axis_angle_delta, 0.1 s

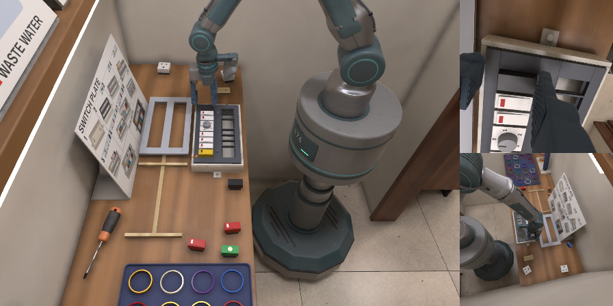R 411 -229 930, -9 7 -99, -87 48 11, 52. Base. Camera 766 616 1731, -30 -57 -76, -91 42 4

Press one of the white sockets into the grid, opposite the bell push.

position: 1.1 -3.4 0.7; rotation: -0.01 -0.02 -1.00 19.0
base: 0.0 0.0 0.0
